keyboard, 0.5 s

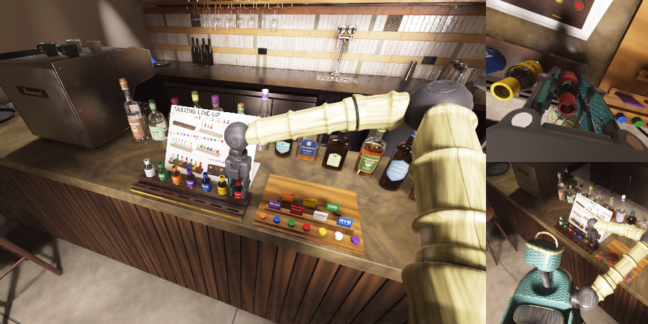R -15 549 574, 0 100 0, 95 0 -32, 35. Base. Head -16 36. Camera 615, 0 59 81, 100 0 0

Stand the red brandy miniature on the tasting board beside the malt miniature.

> a1 f1 s1 z17
